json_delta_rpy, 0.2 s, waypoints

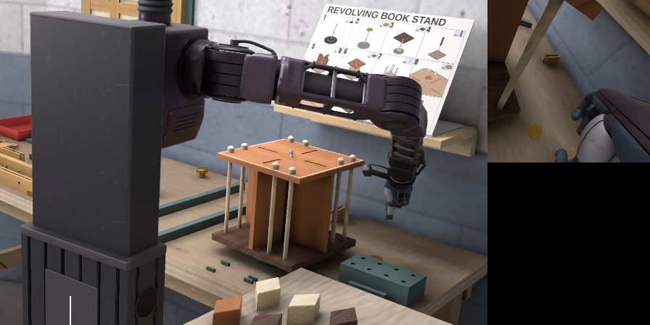R 538 -328 128, 0 2 -100, 93 37 1, 27, tips 13 12 91, 13 67 91, 5 37 63, -8 34 56, -18 33 50. Base. Camera -1036 -877 696, 82 50 -27, 53 -84 6

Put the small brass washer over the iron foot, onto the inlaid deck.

{"arm": {"position": {"x": 15.3, "y": 7.6, "z": -55.9}, "rotation": {"roll": -0.6, "pitch": 0.2, "yaw": 0.0}, "grip": 0.34, "thumb": {"thumb_x": 0.0, "thumb_y": 0.0, "thumb_z": -0.1}, "index": {"index_x": 0.0, "index_y": 0.1, "index_z": 0.0}, "middle": {"middle_x": -0.2, "middle_y": 0.0, "middle_z": 0.3}, "ring": {"ring_x": 0.0, "ring_y": -0.7, "ring_z": -0.6}, "little": {"little_x": 0.2, "little_y": 0.0, "little_z": 0.1}}, "base": {"forward": -0.1, "left": 0.0, "turn_left": 0.0}}
